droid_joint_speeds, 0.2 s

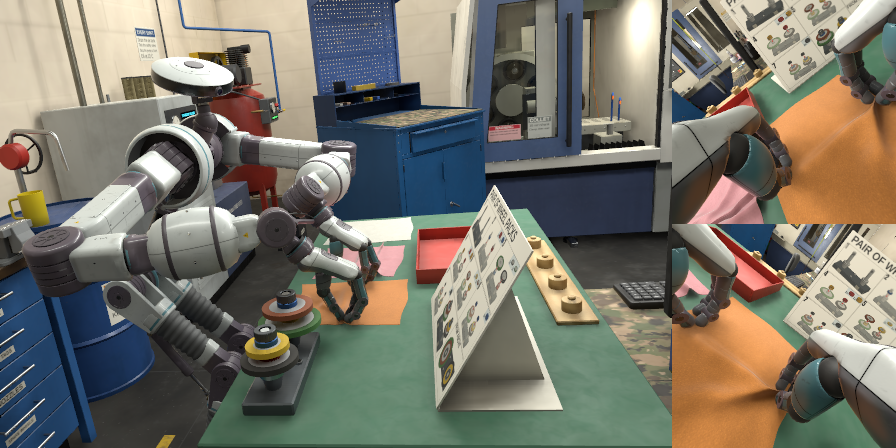R joints -18 72 46 117 70 -55 13, 562 -580 19, 1 0 -100, 100 5 1, 0, tips 22 51 151, 30 70 153, 6 69 153. L joints 112 -9 -93 94 43 -89 91, 582 -388 19, 1 -1 -100, -97 23 -1, 3, tips 23 -52 150, 30 -70 152, 6 -81 153. Torso joints 387. Base. Camera 668 -1687 546, -9 96 -28, 99 6 -11

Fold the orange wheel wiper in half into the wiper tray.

[0.00, 0.00, 0.00, 0.00, 0.00, 0.00, 0.00, 1.00, 0.000, 0.000, 0.000, 0.000, 0.000, 0.000, 0.000, 0.000, 0.000, 0.01, 0.00, 0.01, 0.00, 0.01, -0.01, 0.00, 1.00, 0.000, -0.006, 0.001, 0.000, 0.000, 0.000, 0.000, 0.000, 0.000, 0.000, 0.000, 0.000, 0.00]
